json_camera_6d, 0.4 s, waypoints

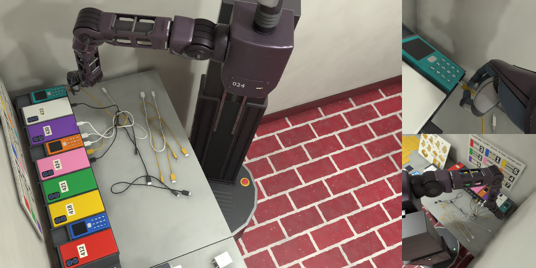R -479 -162 1643, -30 60 74, -50 -76 42, 0, tips 16 30 90, 16 46 92, 6 38 52, -9 36 47, -18 35 43. Base. Camera 1450, 12 -52 -84
{"arm": {"position": [-0.479, -0.162, 1.643], "rotation": [-0.816, 0.241, -0.525, -0.495, -0.760, 0.422], "gripper": 0.000, "thumb": [0.016, 0.030, 0.090], "index": [0.016, 0.046, 0.092], "middle": [0.006, 0.038, 0.052], "ring": [-0.009, 0.036, 0.047], "little": [-0.018, 0.035, 0.043]}, "base": [0.000, 0.000, 0.000]}

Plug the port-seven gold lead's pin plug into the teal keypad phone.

{"arm": {"position": [-0.487, -0.160, 1.640], "rotation": [-0.812, 0.247, -0.528, -0.503, -0.756, 0.420], "gripper": 0.000, "thumb": [0.017, 0.041, 0.084], "index": [0.018, 0.036, 0.086], "middle": [0.006, 0.038, 0.052], "ring": [-0.009, 0.037, 0.046], "little": [-0.018, 0.034, 0.043]}, "base": [0.000, 0.000, 0.000]}
